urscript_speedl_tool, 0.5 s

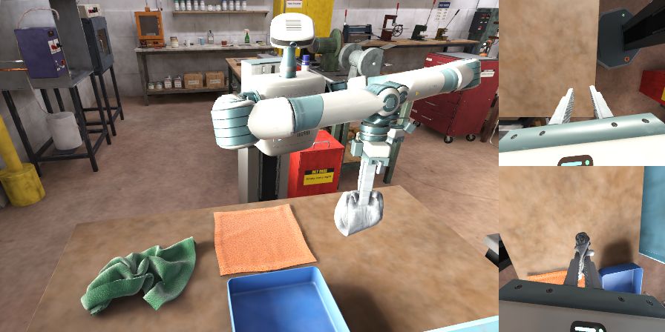R 302 455 642, -1 99 -14, -9 -14 -99, 11. L 446 507 909, 0 100 0, -34 0 94, 40. Base. Camera 1499, 0 49 87, 100 0 0

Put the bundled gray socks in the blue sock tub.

speedl(in_tool([0.000, 0.000, 0.000, 0.00, 0.00, 0.00]), a=5) # right
rq_move(255) # right
speedl(in_tool([0.000, 0.000, 0.000, 0.00, 0.00, 0.00]), a=5) # left
rq_move(176) # left
set_base([-0.016, -0.029, -0.038])
